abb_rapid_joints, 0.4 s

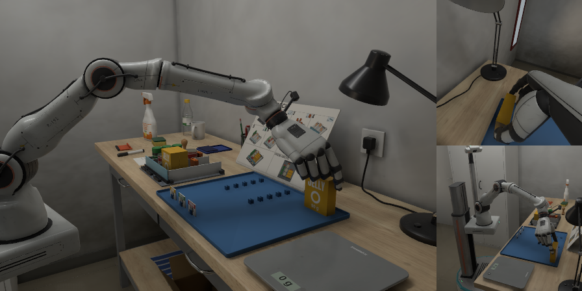R joints 36 44 61 -52 55 82, 698 -560 102, 39 -11 -91, -26 -97 0, 68, tips 22 5 177, 21 127 178, 9 61 105, -14 57 94, -30 55 84. Torso joints 475. Base. Camera -159 -1023 423, 68 70 -23, 71 -70 -2
MoveAbsJ [35.8,43.5,60.5,-52.2,55.0,81.6], vmax, fine, tool0;
g_MoveTo 68.2;
Set_thumb [21.8,5.0,176.6];
Set_index [21.4,127.5,178.0];
Set_middle [8.8,61.5,105.1];
Set_ring [-14.0,57.2,93.8];
Set_little [-30.1,55.2,84.5];
Set_torso [475.2];
Set_base [0.0,0.0,0.0];

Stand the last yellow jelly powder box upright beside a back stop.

MoveAbsJ [35.7,43.3,60.8,-52.3,55.0,81.8], vmax, fine, tool0;
g_MoveTo 61.4;
Set_thumb [21.8,10.0,176.7];
Set_index [21.4,122.5,178.0];
Set_middle [8.8,61.8,104.7];
Set_ring [-14.1,57.3,93.5];
Set_little [-29.8,55.1,84.3];
Set_base [0.0,0.1,0.0];
